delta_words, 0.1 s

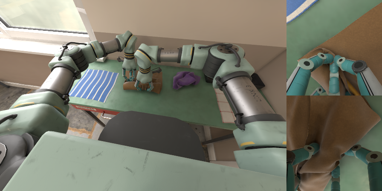R 9 488 393, 1 100 5, -16 5 -99, 51, tips 0 -41 147, 25 14 146, -24 18 147. L -89 489 462, -6 97 -25, 6 26 96, 0, tips 0 6 147, 10 -4 146, -5 -3 147. Base. Head 10 56. Camera 1249, 0 83 56, 100 0 0

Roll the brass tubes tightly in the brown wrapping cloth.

R left 1 down 2 near 4 tipaway 0 open 44t500481500i526515500m473511500 L right 0 open 43t500469477i465519468m535520465
